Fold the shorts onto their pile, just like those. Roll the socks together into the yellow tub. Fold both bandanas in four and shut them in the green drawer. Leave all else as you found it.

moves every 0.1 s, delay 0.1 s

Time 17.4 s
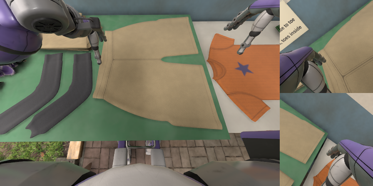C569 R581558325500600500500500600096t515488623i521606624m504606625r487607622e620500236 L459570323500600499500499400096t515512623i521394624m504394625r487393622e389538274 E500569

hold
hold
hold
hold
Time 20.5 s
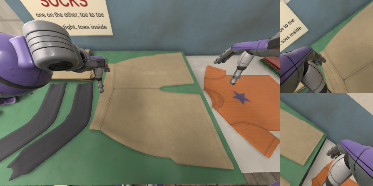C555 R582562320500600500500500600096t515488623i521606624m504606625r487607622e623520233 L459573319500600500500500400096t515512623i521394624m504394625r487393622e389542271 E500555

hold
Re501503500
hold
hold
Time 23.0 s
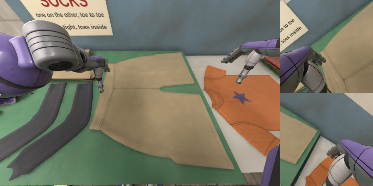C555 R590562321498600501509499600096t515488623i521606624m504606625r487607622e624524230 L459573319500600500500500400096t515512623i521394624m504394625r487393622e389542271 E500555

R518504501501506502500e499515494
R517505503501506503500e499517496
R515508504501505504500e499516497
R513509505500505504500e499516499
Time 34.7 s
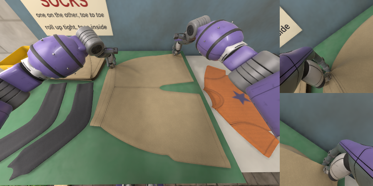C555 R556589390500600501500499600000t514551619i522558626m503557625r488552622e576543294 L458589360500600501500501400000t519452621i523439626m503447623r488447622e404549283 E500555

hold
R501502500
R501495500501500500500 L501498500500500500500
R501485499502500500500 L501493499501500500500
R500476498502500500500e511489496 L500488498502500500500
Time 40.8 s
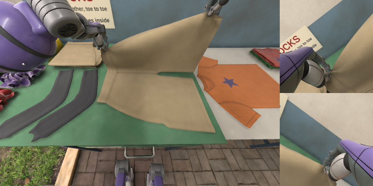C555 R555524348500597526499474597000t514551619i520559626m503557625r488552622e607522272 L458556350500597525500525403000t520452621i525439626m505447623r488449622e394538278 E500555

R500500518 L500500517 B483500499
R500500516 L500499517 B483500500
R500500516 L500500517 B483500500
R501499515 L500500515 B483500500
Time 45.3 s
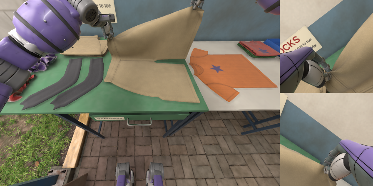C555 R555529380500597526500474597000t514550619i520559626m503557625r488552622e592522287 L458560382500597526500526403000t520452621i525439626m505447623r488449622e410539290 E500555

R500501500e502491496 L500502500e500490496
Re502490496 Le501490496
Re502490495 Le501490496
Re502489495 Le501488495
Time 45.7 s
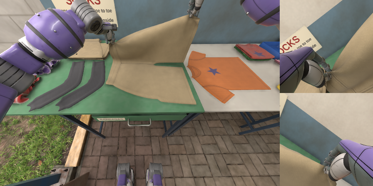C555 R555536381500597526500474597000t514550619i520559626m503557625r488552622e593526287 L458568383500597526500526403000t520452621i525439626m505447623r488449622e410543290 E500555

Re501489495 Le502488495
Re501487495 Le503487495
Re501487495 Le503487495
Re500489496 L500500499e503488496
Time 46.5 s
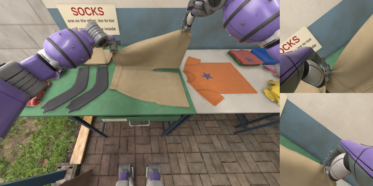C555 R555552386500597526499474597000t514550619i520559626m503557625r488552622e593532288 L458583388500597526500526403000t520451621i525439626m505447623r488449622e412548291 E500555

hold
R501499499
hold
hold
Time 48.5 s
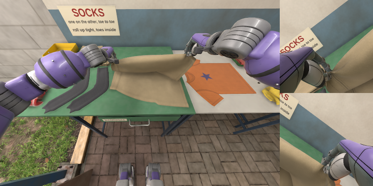C555 R555565348500594535500465594000t515551620i523559626m503556626r488551622e614538262 L457590370500594535500535406000t520451621i525439626m505447623r488449622e400555280 E500555

R500525472502500500500t505524485 L499512487502500500500m500507497
R500528473 L499513488
R500529475501500500500 L499513489501500501500e495504493
R500530477502500500500 L499513490502500501500t501473484e495504493
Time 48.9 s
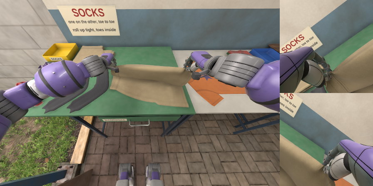C555 R555577336500593538500462593000t515551620i523559626m503556625r488551622e618540253 L457595365500593537500537407000t520451621i525440626m504448623r488449622e398558276 E500555

R501530481 L498514492502500500500
R501531483501500500500 L499514493502500500500i494526488
R501531486502500500500 L499515494502499500500
R500531488502500500500e500507495 L499514495502499500500
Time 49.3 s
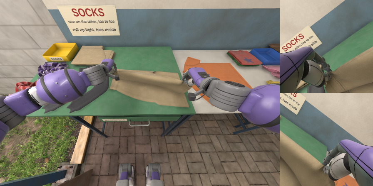C555 R555590327500592540500460592000t515551620i523559626m503556625r488551622e619542247 L456601361500592540500540408000t520451621i525439627m504448623r488449622e396561272 E500555

R500529492502500500500 L499513496502500500500t501473484
R500528494502500500500 L499513497502500500500
R501527495 L499512499502500500500
R501524496501500500500 L499511499502500500500
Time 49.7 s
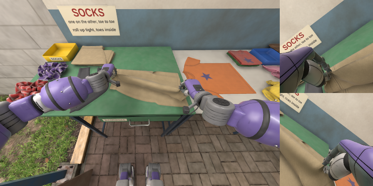C555 R555602324500590543500457590000t515551620i523559626m503556625r488551622e619547245 L456607359500590543500543410000t519451621i524439627m504448624r488449622e397564270 E500555

R501522498502500500500 L499510500502500500500
R501519499502500500500 L500509500502500500500
R501512500 L500505501
hold
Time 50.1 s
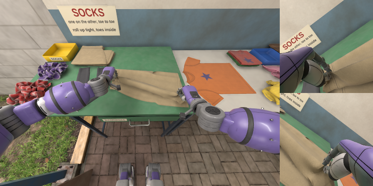C555 R555611323499589545500455589000t515551620i523559626m503556625r488551622e617551245 L456611359501589545500545411000t519451621i524439627m504447624r488449622e397567268 E500555

L499500501
hold
R501498502 L499499501
R501485508 L499491504
R501471515 L499483508
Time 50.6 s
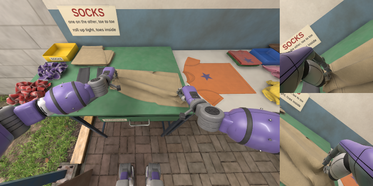C555 R555610323499589545500455589000t515551620i523559626m503556625r488551622e617552245 L456611359501589545500545411000t519451621i524439627m504447624r488449622e397567268 E500555

R500465519 L499480510e499489509
R500466521 L500480510e500489510
R501467522 L500480510e501491509
R501469522e499489512 L501482510e502492508
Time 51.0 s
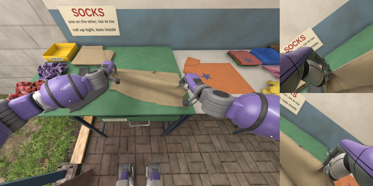C555 R555595332500589545500455589000t515551620i523559626m503556625r488551622e618547247 L456602363500589545500545411000t519451621i524439627m504447624r488449622e397563271 E500555

R500470524 L501484511
R500471525 L500485511
R501473525499500500500 L500486512498500500500
R501473527497500500500 L501486513497500500500
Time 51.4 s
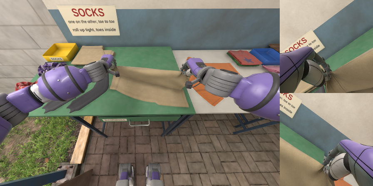C555 R555583342500589545500455589000t515551620i523559626m503556625r488551622e617544253 L456595367500589545500545411000t519451621i524439627m504447624r488449622e398560274 E500555

R500475529496500500500 L501488513496500500500
R500476529496500500500 L500489513496500500500
R501476530496500499500 L500489515496500500500
R501477532496500500500e488491524 L500489515496500500500
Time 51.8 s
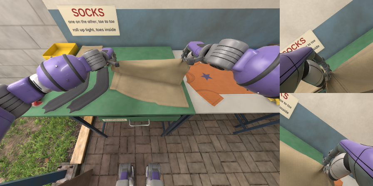C555 R555572355500592539500461592000t515551620i523559626m503556625r488551622e613541262 L457590373500592540500540408000t519451621i524439627m504448624r488449622e400556279 E500555

R501478534497500500500e486490525 L501490516496500500500
R501479535497500500500e484491525 L500491517496499500500
R501481536496500500500 L501492517496500500500
R501483534497500500500 L501493516497500500500
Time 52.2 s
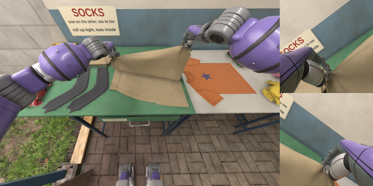C555 R556563370500594533500467594000t515551620i523559626m503556625r488551622e607538273 L457586380500594534500534406000t519451621i524439627m504448624r488449622e404553284 E500555

R501489520 L500496510498500500500
R501495507500500500500
hold
hold
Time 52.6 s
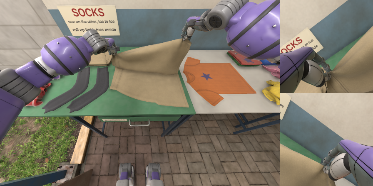C555 R556559377499595531499469595000t515551620i523559626m503556625r488551622e602536279 L457585383500595531500531405000t519451621i524439627m504448624r488449622e408551288 E500555

L500500500
hold
R500501500
R501501500
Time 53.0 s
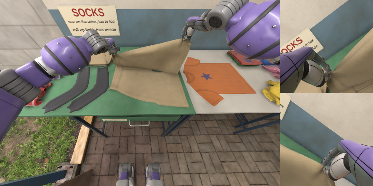C555 R556559377499595531499469595000t515551620i523559626m503556625r488551622e602536279 L457585383500595531500531405000t519451621i524439627m504448624r488449622e408551287 E500555

hold
hold
hold
R500500502 L500500501
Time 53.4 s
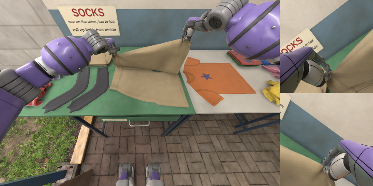C555 R556559377499595531499469595000t515551620i523559626m503556625r488551622e602536279 L457585383500595531500531405000t519451621i524439627m504448624r488449622e408551287 E500555

R501500511 L500500506
R501500520 L500500512
R500501521 L500501512
R500503516 L500501509
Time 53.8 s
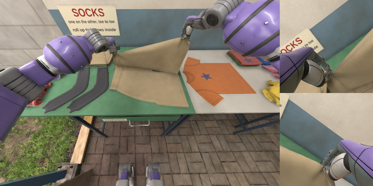C555 R557560383499595531499469595000t515551620i523559626m503556625r488551622e599536282 L457585387500595531500531405000t519451621i524439627m504448624r488449622e409550289 E500555

R501503510 L500500506
R501503505 L501501503
R500504499501501500500 L501502499501500501500
R499506493502501500500 L499503496502500501500
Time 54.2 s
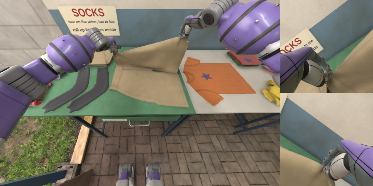C555 R557561387499595531500469595000t515551620i523559626m503556625r488551622e596536285 L457585389500595531500531405000t519451621i524439627m504448624r488449622e412550290 E500555

R500507486503500500500 L499504492503500500500e492502495
R501508481e515503485 L500504489
R500509477502500500500e516503483 L500504487502500500500
R499510474502500500500e516504482 L499506486502500500500
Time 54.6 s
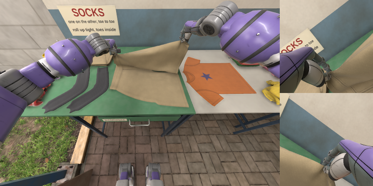C555 R557564380500594534500466594000t515551620i523559626m503556625r488551622e600538281 L457587385500594534500534406000t519451621i524439627m504448624r488449622e409551288 E500555

R499513474502500500500 L499508486502500500500
R500513474502500500500 L499507487503500500500
R500514475502500500500 L499507487503500500500
R500516476502500500500 L500508487502500500500
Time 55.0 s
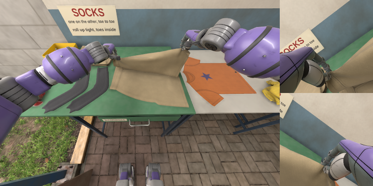C555 R557569369500592538500462592000t515551620i523559626m503556625r488551622e607541273 L457590380500592538500538408000t519451621i524439627m504448624r488449622e405554284 E500555

R500519475502500500500 L500510486502500500500
R500520474503500500500 L499510486503500500500
R499522474503500500500 L499511486503500500500
R499523475502500500500 L499512486503500500500
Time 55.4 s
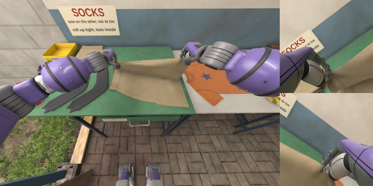C555 R556578358500591542500458591000t515551620i523559626m503556625r488551622e611544264 L457594374500591542500542409000t519451621i524439627m504448624r488449622e402558279 E500555

R500524476502500500500 L500513487503500500500
R500525478503500500500 L500512488502500500500
R500525480503500500500e505504487 L499512490502500500500
R500525482502500500500 L499512491503500500500
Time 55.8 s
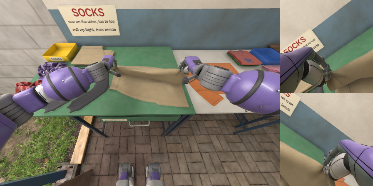C555 R556588348500589546500454589000t515551620i523559626m503556625r488551622e614548256 L456599368500589546500546411000t519451621i524439627m504448624r488449622e399562275 E500555

R500526482502500500500 L500514490503500500500
R500526483503499500500 L500513491503500500500e498506493
R500526484503500500500 L500514492503500500500e499505493
R500527486503500500500 L500514492503500500500
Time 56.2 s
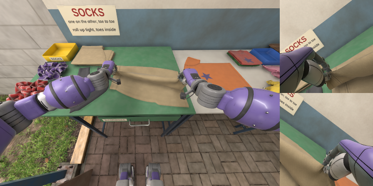C555 R556599340500587550500450587000t515551620i523559626m503556625r488551622e615550252 L456605364500587550500550413000t519451621i524439627m504447624r488449622e398565271 E500555

R500527488503500500500 L499514493503500500500
R500526488502500500500 L499514494502500500500
R501516493 L500508497
hold
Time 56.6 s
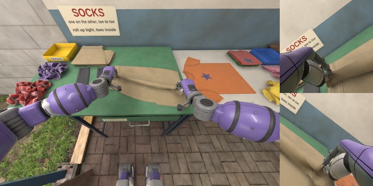C555 R556611335500585553500447585000t515551620i523559626m503556625r488551622e614556248 L456611362500585553500553415000t519451621i524439627m504447624r488449622e399569268 E500555

hold
R500500500
L500500500
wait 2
R500500498 L500500496
R500500496 L500501492
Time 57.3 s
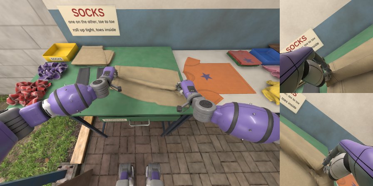C555 R556611335500585553500447585000t515551620i523559626m503556625r488551622e614556248 L456611362500585553500553415000t519451621i524439627m504447624r488449622e399569267 E500555

R500501495 L500501490
R500501495 L499501490
R500501495 L499501490
R500501495 L500501491
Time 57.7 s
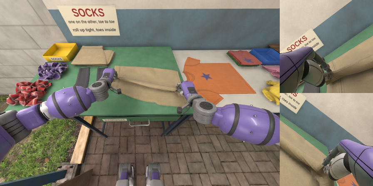C555 R556612333500585553500447585000t515551620i523559626m503556625r488551622e615556247 L456611358500585553500553415000t519451621i524439627m504447624r488449622e397570265 E500555

R500501495 L501500491
R501501495 L500501490
R501500495 L500501490
R500500495 L499501491
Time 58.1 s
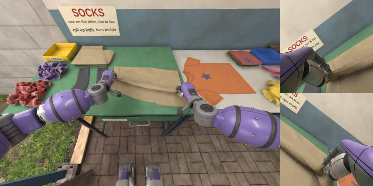C555 R556612331500585553500447585000t515551620i523559626m503556625r488551622e615556246 L456612353500585553500553415000t519451621i524439627m504447624r488449622e396570263 E500555

R500501495 L500501490
R500501495 L500501490e496498497
hold
R500500499
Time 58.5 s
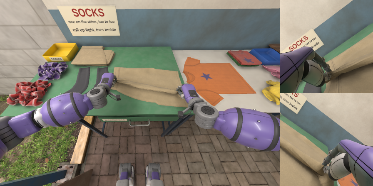C555 R556612329500585553500447585000t515551620i523559626m503556625r488551622e616555245 L456612349500585553500553415000t519451621i524439627m504447624r488449622e394570261 E500555

L500500500
hold
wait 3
R499500500
hold
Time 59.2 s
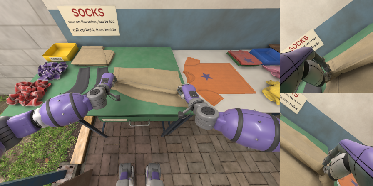C555 R556612329500585553500447585000t515551620i523559626m503556625r488551622e616555245 L456612349500585553500553415000t519451621i524439627m504447624r488449622e394569261 E500555

hold
hold
R500500495 L500501498
R500500491 L500501497
R500501490 L499501497
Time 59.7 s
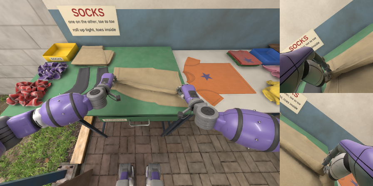C555 R556612328500585553500447585000t515551620i523559626m503556625r488551622e616555244 L456612349500585553500553415000t519451621i524439627m504447624r488449622e394570261 E500555

R500501490 L499501497
R500501492 L500500497
R500501494t505524486i497476489 L500500497t501474484
R500501495498500500500t504516492i497481492m502491496r500502500 L500500498499500500500t499482490i496522491m500504497r500499500
